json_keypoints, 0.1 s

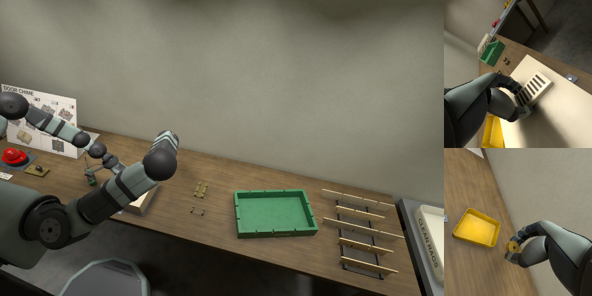R 562 -267 148, 0 0 -100, 87 50 0, 20, tips 12 21 104, 20 53 106, 6 54 105, -8 36 47. L 383 -138 90, -1 0 -100, 3 100 0, 33, tips 14 -16 104, 20 -61 105, 6 -61 105, -8 -36 47. Base. Camera -93 -661 972, 67 14 -72, 26 -97 5
{"right": {"points": [561.5, -266.9, 267.8, 544.4, -277.1, 147.8, 578.7, -257.2, 147.7], "thumb": [12.5, 21.4, 104.4], "index": [20.3, 53.2, 105.5], "middle": [5.7, 54.3, 104.9], "ring": [-8.2, 36.2, 46.9]}, "left": {"points": [384.3, -138.4, 210.2, 383.8, -111.5, 90.3, 382.0, -164.2, 90.1], "thumb": [13.5, -16.0, 104.4], "index": [20.2, -61.4, 105.1], "middle": [5.6, -61.2, 104.8], "ring": [-8.3, -35.8, 46.8]}, "base": [0.0, 0.0, 0.000]}

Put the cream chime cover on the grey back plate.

{"right": {"points": [561.2, -266.6, 268.1, 550.5, -273.3, 148.1, 572.1, -260.8, 148.1], "thumb": [14.2, 37.7, 100.1], "index": [17.9, 42.4, 101.5], "middle": [5.1, 48.2, 103.1], "ring": [-8.2, 36.3, 46.8]}, "left": {"points": [386.4, -137.7, 206.9, 384.3, -117.2, 87.1, 383.7, -155.1, 86.7], "thumb": [17.5, -51.0, 91.4], "index": [18.0, -43.0, 100.0], "middle": [4.8, -44.8, 98.5]}, "base": [0.0, -0.2, 0.000]}
